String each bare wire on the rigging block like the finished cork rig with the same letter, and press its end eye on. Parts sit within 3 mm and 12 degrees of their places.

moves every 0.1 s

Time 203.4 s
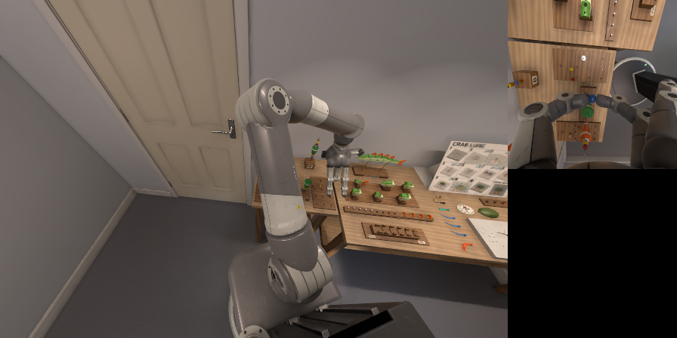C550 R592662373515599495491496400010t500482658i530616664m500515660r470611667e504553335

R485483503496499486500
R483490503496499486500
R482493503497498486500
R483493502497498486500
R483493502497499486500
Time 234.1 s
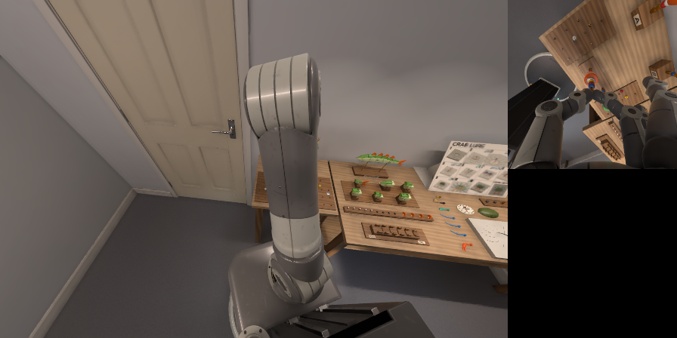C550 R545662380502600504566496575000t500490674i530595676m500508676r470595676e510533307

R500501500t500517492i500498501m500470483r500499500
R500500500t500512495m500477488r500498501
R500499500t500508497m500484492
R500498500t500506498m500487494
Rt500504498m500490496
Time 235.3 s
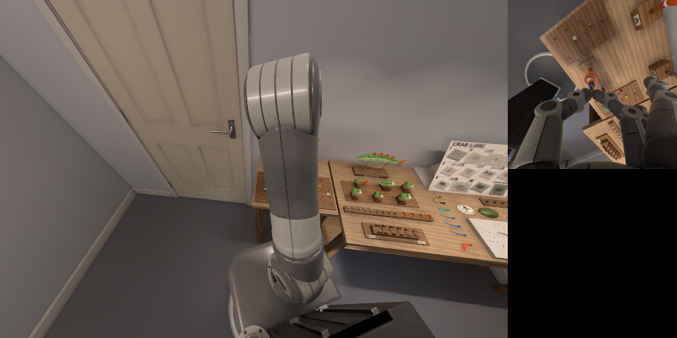C550 R545661379502600503566496575000t500487675i530597675m500510677r470597675e510533307

Rt500468510i500514492m500525507r500515492
Rt500440507i500517490m500558507r500520488
Rt500433499i500516489m500560502r500522485
Rt500454496i500515489m500553495r500514489
Rt500468491i500512491m500533492r500508493
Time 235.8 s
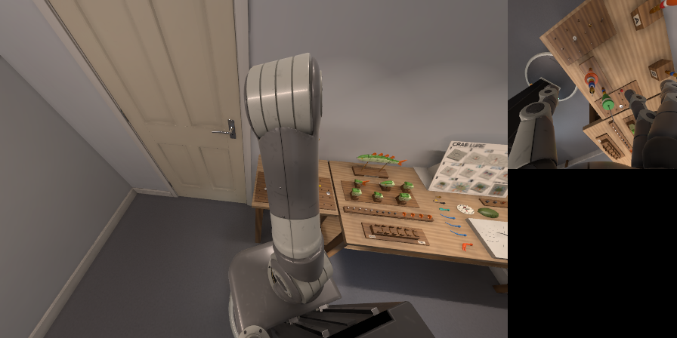C550 R545661379502600503566496575135t500420681i530620661m500578682r470622659e510533306

Rt500486495
Rt500489495r500502498
Rt500499498m500498499
R500500501t500508499m500489500
Rt500510499m500488500
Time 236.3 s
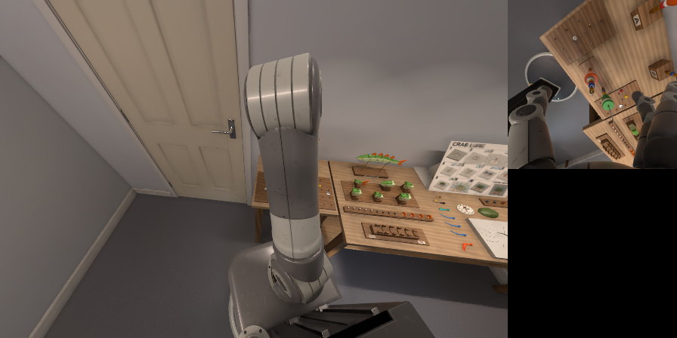C550 R545661380502600503566496575143t500415677i530624658m500582679r470625657e510533307

Rt500511499m500489500
Rt500508499m500489499
Rt500507500m500489500
Rt500506500m500489500
Rt500506500m500488500
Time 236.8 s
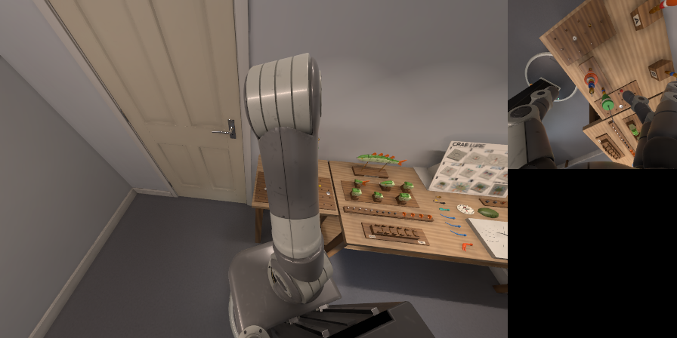C550 R545661380502600503566496575115t500427676i530624658m500565678r470625657e510533307

Rt500507500m500488500
Rt500508500m500488500
Rt500509499m500488500
Rt500509499m500488496
Rt500509500m500488491
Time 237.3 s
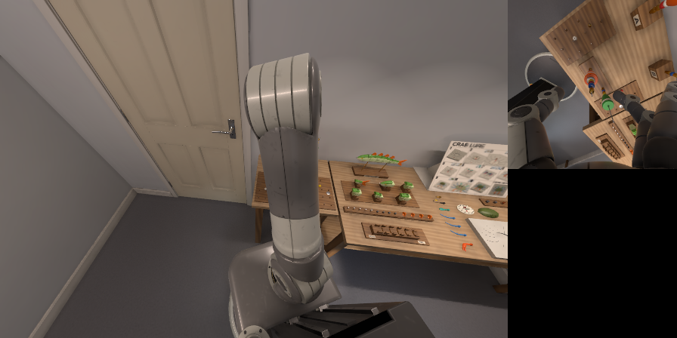C550 R545661380502600503566496575085t500438676i530624658m500546676r470625657e510533307

Rt500509500m500488484
Rt500510500m500489486
Rt500510500m500489491
Rt500511494m500489497
Rt500512489m500491499
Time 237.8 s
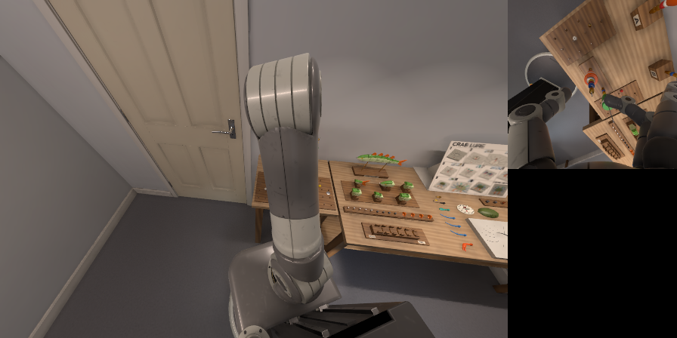C550 R545661380502600503566496575052t500453674i530624658m500528661r470625657e510533307

Rt500512485m500493499
Rt500513486m500494499
Rt500510491m500495500
Rt500507496m500496500
Rt500505499
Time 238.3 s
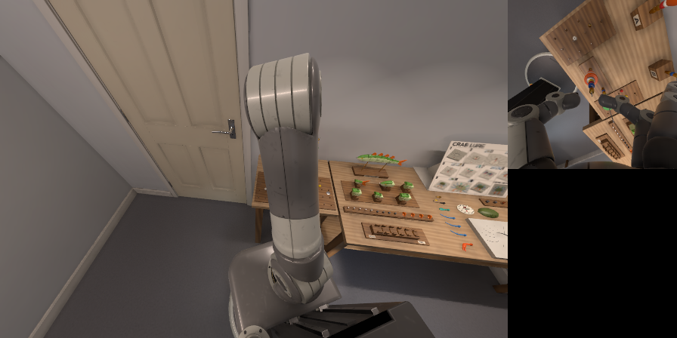C550 R545661380502600503566496575028t500469657i530624658m500520660r470625657e510533307

Rt500505501
Rt500507501
hold
Rt500505500
Rt500500499m500499500
Rt500503498i500499501m500493497r500497503
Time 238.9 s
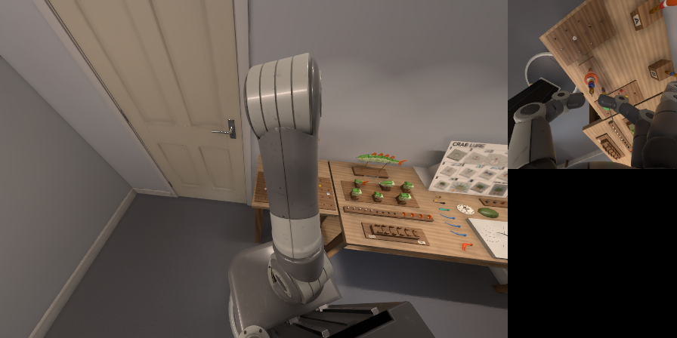C550 R545661380502600503566496575020t500476658i530624658m500519660r470625657e510533307

Rt500503500i500501499m500500501r500500501
Rt500504499i500499500m500495498r500498502
R501499500t500502501i500501499m500503502r500501499
R501499501i500503497m500503501
Rt500500501r500504496
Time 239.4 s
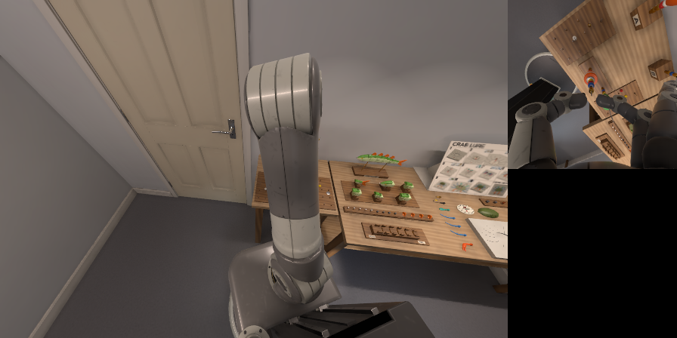C550 R546661380502600503566496575015t500479658i530621660m500517660r470621660e510533307

Rm500502500
R500501500
R500502500r500503497
R500503500
R500505500
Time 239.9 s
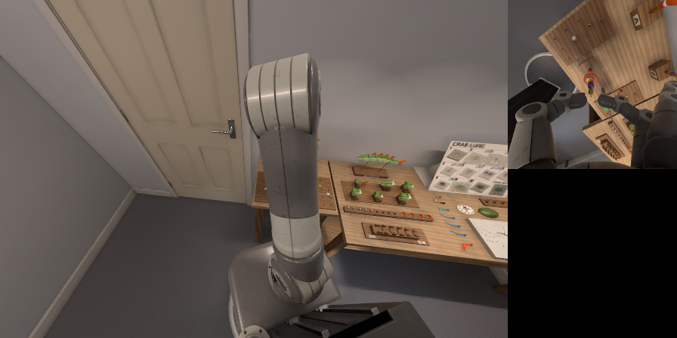C550 R546662380502600503566496575017t500479658i530622659m500519660r470621660e510533307

R500506500
R499507500r500503497
R499507500
R500507499
R501507499r500503497
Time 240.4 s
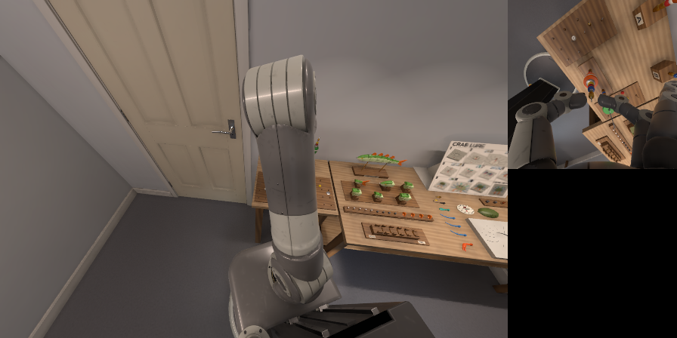C550 R546666380502600503566496575017t500479658i530622659m500519660r470620661e509535310

R501506500500501500500
R500504500r500503497
R499503500r500503497
Rr500506494
R500501500
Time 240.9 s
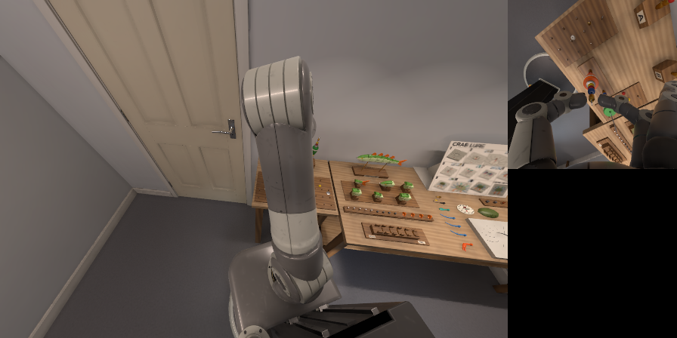C550 R546668380503600503567496574017t500479658i530622659m500519660r470617663e509536311

hold
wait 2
R500500499t500504500i500503497m500496500
Rt500505500m500495500
Rt500505500
Rt500504500i500503497m500495500
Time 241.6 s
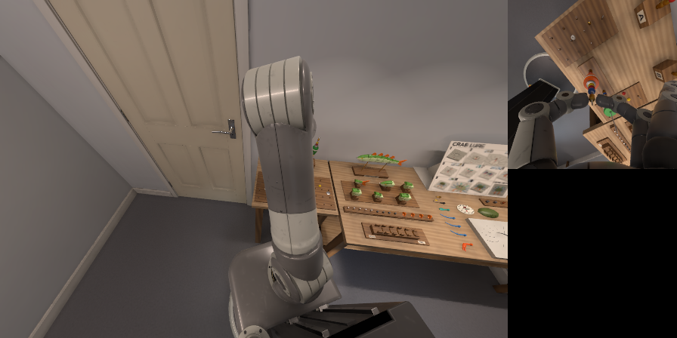C550 R546668380502600503567496574009t500483658i530622660m500515660r470619662e509535311

Rt500504500m500495500
Rt500498500m500499500
Rt500500498i500503497m500498498r500505495
Rt500502497i500500499m500495496r500502498
R499501500t500505497i500495504m500493496r500498502
Rt500504498i500493505r500495504
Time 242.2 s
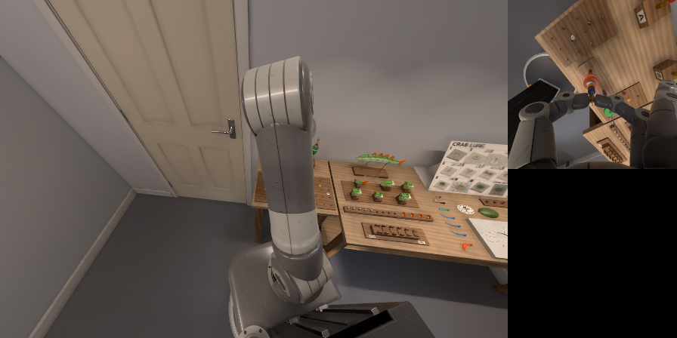C550 R546668380503600503567496574005t500484657i530615665m500512659r470616664e509536311

Rt500504498i500494505r500494504
Ri500496503r500494504
Rm500493497r500494504
R500500500500499500500i500499501r500492505
R500500500500496500500
R500500500500492500500
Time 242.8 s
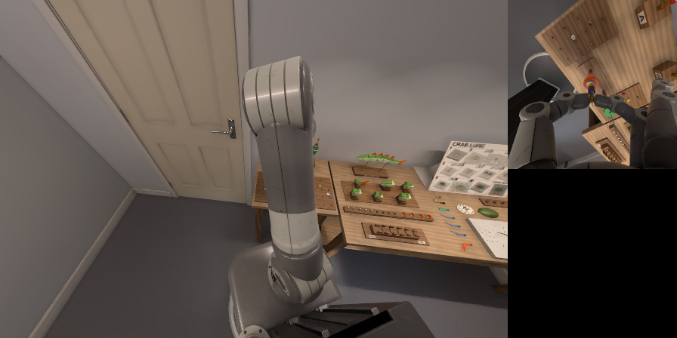C550 R546668380502600503565496576005t500484657i530609670m500512659r470605672e509535311

R500500499500487500500i500499500r500496502
R500500499500483500500e504499499
R500500500500482500500i500498501r500497501
R500500500500482500500t500503499i500494503r500497501
R500500500500482500500i500493504r500497501
